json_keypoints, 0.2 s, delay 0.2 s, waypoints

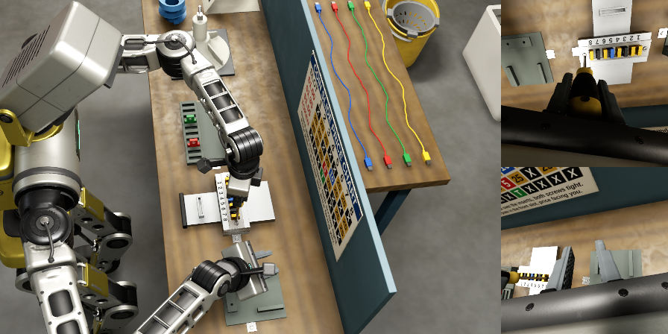R 484 -277 1018, 68 33 -65, 21 -94 -26, 30. L 447 -99 1021, 0 0 -100, 34 94 0, 33. Base. Camera 269 -711 2166, 16 51 -85, 98 -18 8
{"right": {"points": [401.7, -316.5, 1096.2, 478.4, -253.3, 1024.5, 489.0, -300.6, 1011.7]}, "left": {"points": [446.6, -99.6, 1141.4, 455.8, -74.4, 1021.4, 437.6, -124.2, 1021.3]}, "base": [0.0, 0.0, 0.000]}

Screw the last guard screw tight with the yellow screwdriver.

{"right": {"points": [402.1, -316.5, 1096.0, 478.5, -252.9, 1024.1, 489.3, -300.3, 1011.3]}, "left": {"points": [449.3, -101.6, 1141.8, 443.7, -92.9, 1021.8, 454.7, -109.6, 1021.7]}, "base": [-0.5, -0.1, 0.000]}
